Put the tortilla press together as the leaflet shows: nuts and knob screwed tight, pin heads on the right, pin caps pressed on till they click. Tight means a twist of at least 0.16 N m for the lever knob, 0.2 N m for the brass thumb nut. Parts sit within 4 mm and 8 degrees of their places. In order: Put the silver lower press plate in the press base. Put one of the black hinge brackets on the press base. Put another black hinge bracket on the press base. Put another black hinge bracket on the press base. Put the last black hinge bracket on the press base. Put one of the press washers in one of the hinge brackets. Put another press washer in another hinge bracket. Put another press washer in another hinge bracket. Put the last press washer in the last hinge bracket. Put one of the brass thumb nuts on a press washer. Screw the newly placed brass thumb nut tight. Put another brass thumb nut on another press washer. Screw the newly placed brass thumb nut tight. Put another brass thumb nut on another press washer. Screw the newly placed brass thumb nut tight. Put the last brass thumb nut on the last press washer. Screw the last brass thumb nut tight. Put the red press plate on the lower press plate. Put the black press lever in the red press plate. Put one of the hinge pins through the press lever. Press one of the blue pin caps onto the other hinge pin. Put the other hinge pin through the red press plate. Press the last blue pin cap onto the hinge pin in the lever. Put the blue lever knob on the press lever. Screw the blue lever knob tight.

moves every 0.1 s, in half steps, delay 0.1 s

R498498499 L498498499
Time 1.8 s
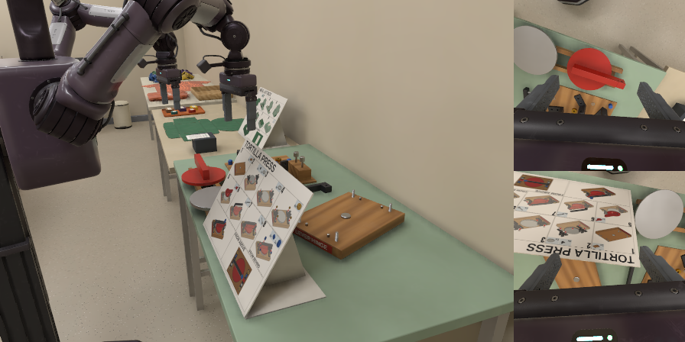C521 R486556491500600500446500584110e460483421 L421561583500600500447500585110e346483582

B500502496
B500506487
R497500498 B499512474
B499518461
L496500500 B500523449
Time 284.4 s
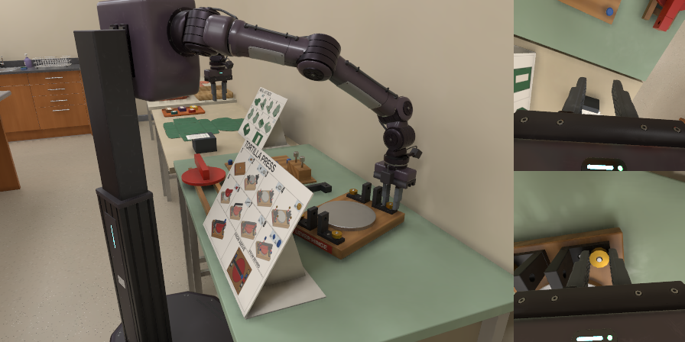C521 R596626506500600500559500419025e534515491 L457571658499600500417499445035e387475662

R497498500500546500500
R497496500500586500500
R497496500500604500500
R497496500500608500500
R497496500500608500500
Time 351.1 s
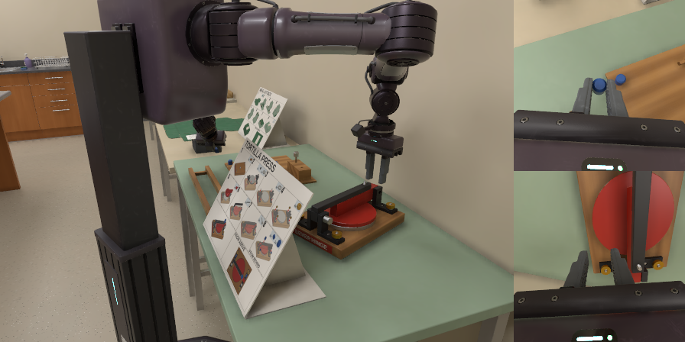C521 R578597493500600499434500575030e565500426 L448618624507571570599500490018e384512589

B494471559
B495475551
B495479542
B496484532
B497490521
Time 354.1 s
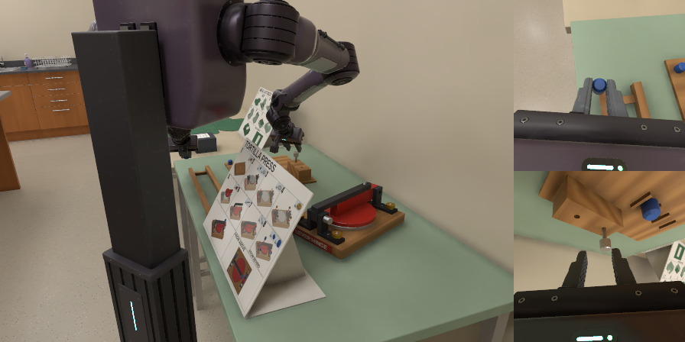C521 R531609598532571562411500546033e547520498 L424618612493571570600500510018e369511563

Re489502508
hold
hold
hold
hold
hold
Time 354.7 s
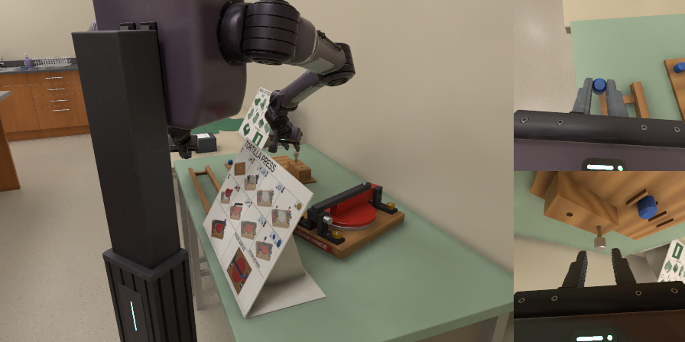C521 R531609599532571563411500545033e547520499 L425618611493571570600500510018e369511563

R502498496
hold
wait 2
R507504510
R513514521
R516526528
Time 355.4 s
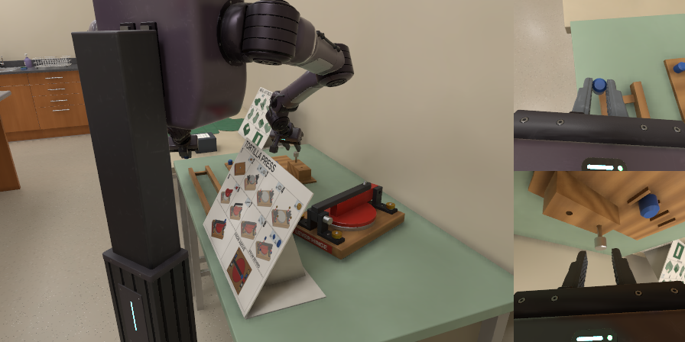C521 R532610601532571563411500546033e546520499 L425618611493571570600500510018e369511563

R518532529
R515526524
R511518515
R505508506
hold
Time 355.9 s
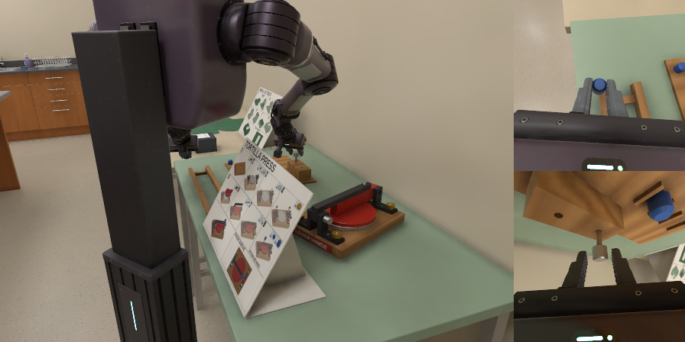C521 R536617608532571563411500545033e537526502 L425618611493571570600500510018e369511563

hold
R502496496502502499466
hold
R499498496
hold
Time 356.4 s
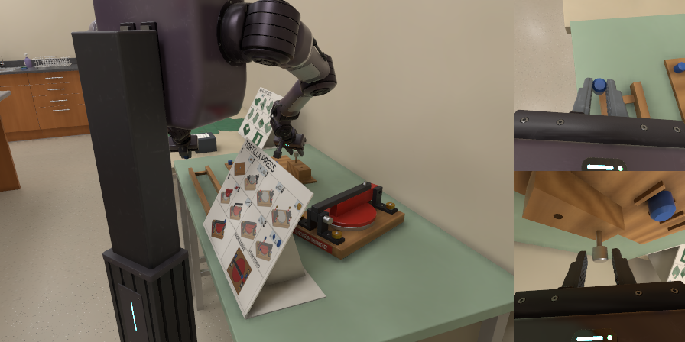C521 R536617608533571563411500546029e536527502 L425618611493571570600500510018e369511563

hold
hold
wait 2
R500482497
R500464497
R502452496e517470503
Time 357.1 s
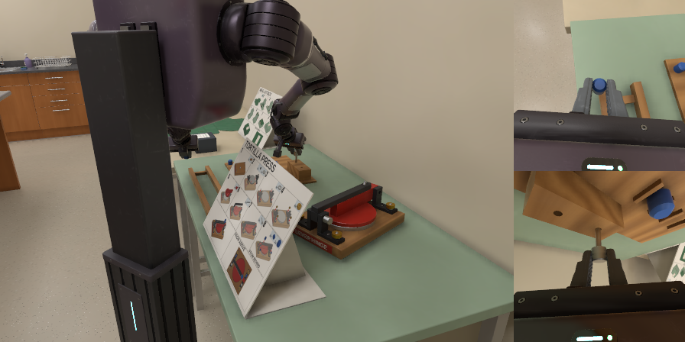C521 R536615608533570563411500546019e537526502 L425618611493571570600500510018e369511563

R501448494
R501450494500498500500
R506458488499496498500
R525472470495490494500
R544486448493480488500e552468470
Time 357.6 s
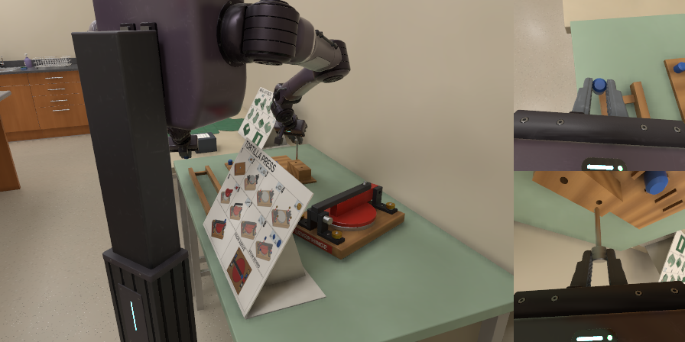C521 R538602605532571563410503542019e547517500 L424618611493571570600500510018e369512563

R559494435488462474500e559454462
R567498429482446461500e555446460
R564500431480438455500e552462452
R560500439481436454500e552486440
R558500443481436454500e547500436
